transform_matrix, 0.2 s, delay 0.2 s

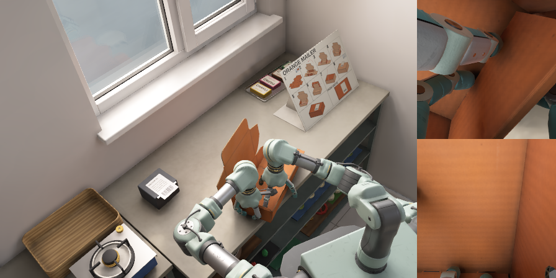R 546 -14 18, -4 9 -99, -99 -16 3, 142, tips 0 -82 147, 72 41 146, -72 41 146. L 515 96 18, 3 -4 -100, -99 -16 -3, 30, tips 0 23 147, 19 -11 146, -21 -11 147. Base. Camera -311 405 1291, 70 -17 -70, -35 -93 -13
right matrix: 0.155 -0.987 -0.041 0.546 -0.983 -0.158 0.093 -0.014 -0.098 0.026 -0.995 0.018; gripper: 0.142; thumb: 0.000 -0.082 0.147; index: 0.072 0.041 0.146; middle: -0.072 0.041 0.146
left matrix: 0.159 -0.987 0.032 0.515 -0.986 -0.160 -0.037 0.096 0.041 -0.025 -0.999 0.018; gripper: 0.030; thumb: 0.000 0.023 0.147; index: 0.019 -0.011 0.146; middle: -0.021 -0.011 0.147
base: 0.000 0.000 0.000

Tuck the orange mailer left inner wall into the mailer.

right matrix: 0.213 -0.976 -0.048 0.543 -0.975 -0.216 0.049 0.001 -0.058 0.036 -0.998 0.022; thumb: 0.000 -0.080 0.148; index: 0.071 0.041 0.147; middle: -0.074 0.042 0.146
left matrix: 0.159 -0.987 0.032 0.513 -0.986 -0.160 -0.038 0.098 0.042 -0.025 -0.999 0.018; gripper: 0.011; thumb: 0.000 0.025 0.147; index: 0.013 -0.007 0.146; middle: -0.014 -0.008 0.147
